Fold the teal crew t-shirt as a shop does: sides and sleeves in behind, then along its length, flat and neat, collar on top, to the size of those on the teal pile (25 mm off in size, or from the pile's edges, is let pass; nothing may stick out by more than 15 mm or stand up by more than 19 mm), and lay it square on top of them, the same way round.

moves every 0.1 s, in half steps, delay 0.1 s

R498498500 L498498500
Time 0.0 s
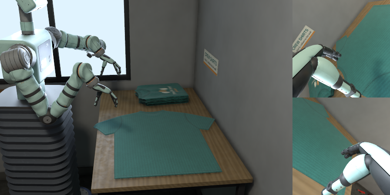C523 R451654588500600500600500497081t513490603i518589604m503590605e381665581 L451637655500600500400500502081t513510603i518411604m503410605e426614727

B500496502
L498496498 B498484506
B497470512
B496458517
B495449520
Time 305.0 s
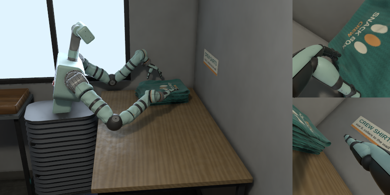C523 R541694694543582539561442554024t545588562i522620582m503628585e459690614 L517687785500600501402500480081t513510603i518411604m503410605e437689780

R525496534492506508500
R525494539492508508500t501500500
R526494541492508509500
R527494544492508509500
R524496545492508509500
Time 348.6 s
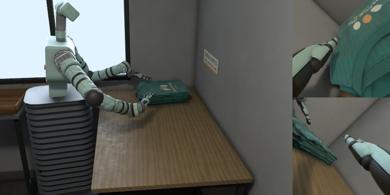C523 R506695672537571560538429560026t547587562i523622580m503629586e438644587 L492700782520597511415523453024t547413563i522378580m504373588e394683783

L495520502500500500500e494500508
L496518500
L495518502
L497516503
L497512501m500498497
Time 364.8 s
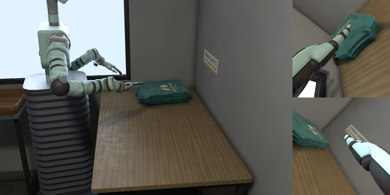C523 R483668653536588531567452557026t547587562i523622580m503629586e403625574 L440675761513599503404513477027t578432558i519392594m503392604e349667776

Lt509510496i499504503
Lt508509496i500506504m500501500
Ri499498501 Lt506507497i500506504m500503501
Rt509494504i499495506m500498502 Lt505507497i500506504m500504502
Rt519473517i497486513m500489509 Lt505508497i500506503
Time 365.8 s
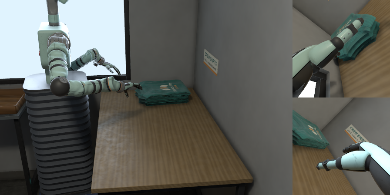C523 R483668653536588531567452557080t526501606i518593603m503594605e403625574 L440675761513599503404513477043t597459547i518407602m503399606e349667776

Lt505515493i500504502
R498496504t495502500i500496501m500495500 L499498502t504515493i500503501m500504501
R503496512497502501500t497510501i500492502m500491500 L507498505500498500500t503514493m500504501
R509498521497506503500t498512501i500488501m500488500 L513498510500494500500t502513494m500504501
R512500527498506506500t499511500i500487500m500488500 L519498512499492502500m500503500
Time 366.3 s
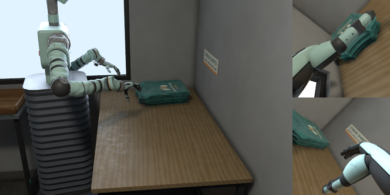C523 R484668655536589529569454556070t513500605i518582606m503582605e404627575 L441675762513599504404513475059t603479537i518411604m503405607e351667776

R515500532497506507500t500508500i500490500m500488500 L522498514497492501500i500501501m500503500
R516500535495508507500t500501500i500501500m500499500 L524498515497490501500m500503500
R516500539495508507500t500508499i500496500m500496499 L526500515499488502500i500501500m500503500
R517502542495510507500t500499500i500501500m500500499 L528500516499488502500i500499500m500503500
R519502543495510507500t500506500i500495500m500496500 L530500517499486502500m500503500e536500498
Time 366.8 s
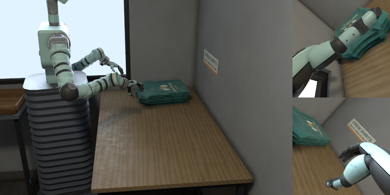C523 R488669664532592523576461552051t513509605i518573606m504573605e412637584 L449676766510599503407511465060t603484535i518414605m503409607e359668772

R522504546494510508500t500499500i500499500m500498501 L532500518499486502500m500503500e539496510
R521506548494512508500t500503500m500499501 L533502520499486502500m500503500e541492517
R522506551494512508500t501511499i500494500m500496500 L536502522499484502500m500503499e540494508
R521506552493512510500t500499500i500499500m500499500 L536502522499484502500e542494498
R523508553493512510500 L535504519499484502500m500503499e541492506
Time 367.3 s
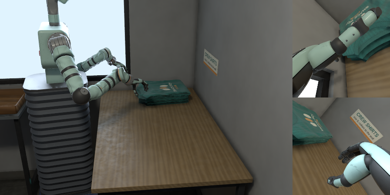C523 R495672677525596515584471546042t513515605i518568606m504569605e423647600 L459677771507600503413508452059t603484535i518412605m503414607e370667774

R522508555493512510500 L537504520499484502500m500503499e543488516
R522510555493512510500 L536504522499484502500m500503499e544488510
R523510553494512508500 L536504522499484502500m500503499e541488500
R521512552496514509500 L537504520499484502500e541484506
R521512552496514509500 L537506520499484502500e541480517
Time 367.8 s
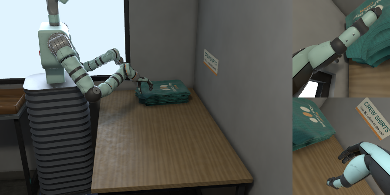C523 R502676692517598507591482536049t513508605i518570606m504570606e433651620 L470679777503600503421504438056t603484535i518412605m503419605e382663776

R523514549497512507500 L535508521497484501500e538482514
R521516548497512507500 L533508520498484499500
R519516547499512508500 L533508518498486499500
R519518543500512506500 L532510518499486502500
R518518540498510506500 L529512514499486502500
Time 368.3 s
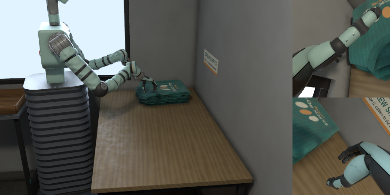C523 R508682705509600503596491525049t513508605i518570606m504570606e438651638 L479683783501600502431502427056t603484535i518412605m503419605e391659777

R516516539498510506500 L529512514500488500500
R515516537500510506500 L526510515498490499500
R515516532500510506500 L522510514498490499500e527482514
R512514529498508504500 L519508510500490500500e525480517
R511512526498506504500 L517506511500490500500e525480513
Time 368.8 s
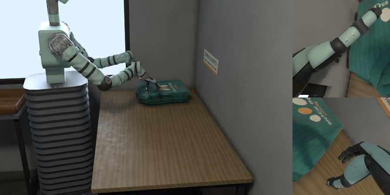C523 R512688715503600501599497517049t513508605i518570606m504570606e442647652 L487687787500600501440500420056t603484535i518412605m503419605e399654779

R510510524498506504500 L516506509500492500500
R507508518499506502500 L513506505500494500500
R502502510 L506500502
L500496500
hold
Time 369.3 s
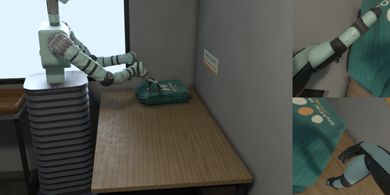C523 R514690719501600500599499513049t513508605i518570606m504570606e444644658 L490688789500600500443500418056t603484535i518412605m503419605e402652779

hold
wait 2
R499498497 L499498497
R498498495
hold
hold
